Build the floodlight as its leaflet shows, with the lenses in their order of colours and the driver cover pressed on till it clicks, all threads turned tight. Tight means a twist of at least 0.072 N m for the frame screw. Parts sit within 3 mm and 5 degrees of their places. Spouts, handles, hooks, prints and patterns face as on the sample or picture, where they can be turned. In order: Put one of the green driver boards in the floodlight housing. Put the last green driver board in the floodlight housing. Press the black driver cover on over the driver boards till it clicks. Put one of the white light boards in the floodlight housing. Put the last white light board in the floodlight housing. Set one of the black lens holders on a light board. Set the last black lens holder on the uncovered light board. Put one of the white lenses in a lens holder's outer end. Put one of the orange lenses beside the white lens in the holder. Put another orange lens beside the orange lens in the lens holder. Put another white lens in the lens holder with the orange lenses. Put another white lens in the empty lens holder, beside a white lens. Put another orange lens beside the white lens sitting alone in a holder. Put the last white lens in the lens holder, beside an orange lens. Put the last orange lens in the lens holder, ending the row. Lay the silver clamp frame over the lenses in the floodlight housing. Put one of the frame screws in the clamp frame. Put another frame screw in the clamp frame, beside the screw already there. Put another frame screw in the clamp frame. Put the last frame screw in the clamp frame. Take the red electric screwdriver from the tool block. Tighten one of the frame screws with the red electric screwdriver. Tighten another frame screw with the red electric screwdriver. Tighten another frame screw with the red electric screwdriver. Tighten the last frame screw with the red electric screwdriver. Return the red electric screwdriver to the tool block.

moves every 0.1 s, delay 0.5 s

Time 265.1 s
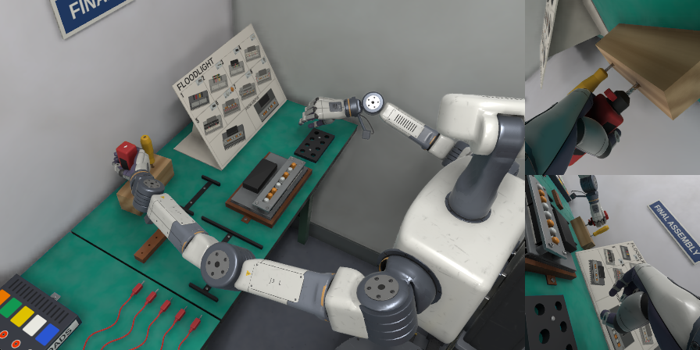C545 R538738546439573530421447470014t515526624i515568625m506544574r490540566l479539559e651732497 L397726488410509543456481412000t515464621i517443623m505455620r488452619l471444610e484706387

L501501499t500505500i503496500m500487500r500489500l501493499
Li502499500r499492499l501497499
L502501500t500497500i502500500
L502500499l500499500
L503500499
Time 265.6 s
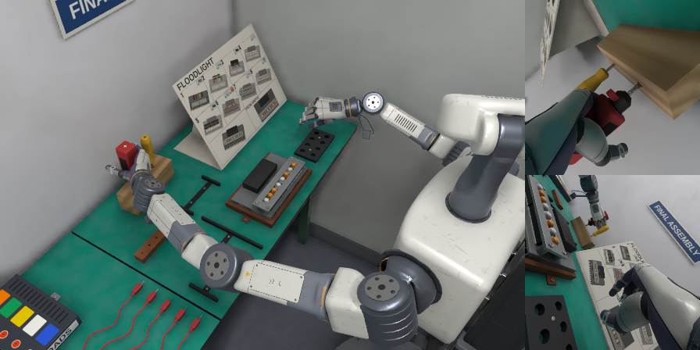C545 R538738546439573530421447470014t515526624i515568625m506544574r490540566l479539559e651732497 L397726488410509543456482412057t515493624i518417625m504425625r488423622l472417610e484706387

L504499498
L506498497
L509498495
L513497496500500501500
L515499496
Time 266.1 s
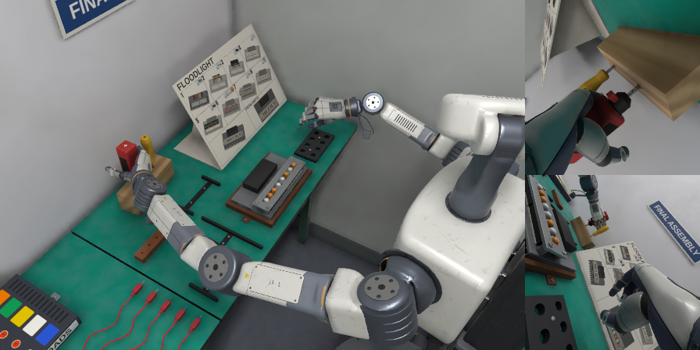C545 R538738546439573530421447470014t515526624i515568625m506544574r490540566l479539559e651732497 L398726488410509543456481412062t515492624i521415625m504415625r487414621l472412609e483706385

L517499498500501500500
L514502493e489456491
L512503491e493462493
L509504489
L511503492
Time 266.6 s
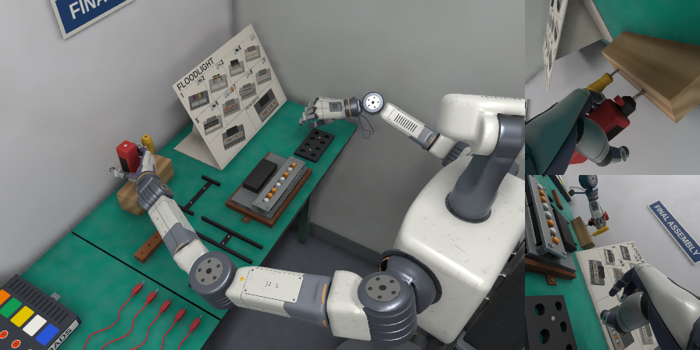C545 R538738546439573530421447470014t515526624i515568625m506544574r490540566l479539559e651732497 L403725486410508543456481412062t515492624i521415625m504415625r487414621l473412609e477699376

L512501493
L518500492
L528500487
L532500484500499499500
L528500485
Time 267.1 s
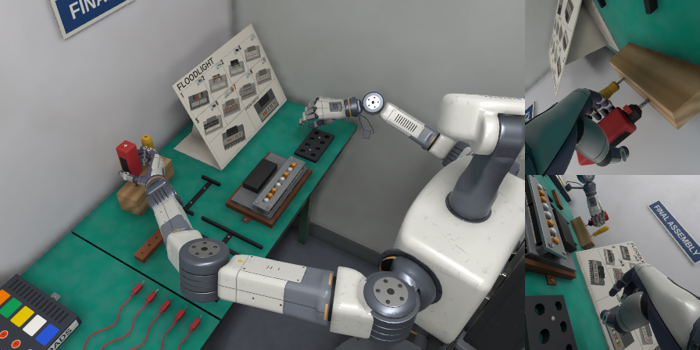C545 R538738546439573530421447470014t515526624i515568625m506544574r490540566l479539559e651732497 L409726483410509544456481412062t515492624i521415625m504415625r487414621l473412609e474685373

L519500490e498493490
L509501496e499499493
Le499503498
hold
hold
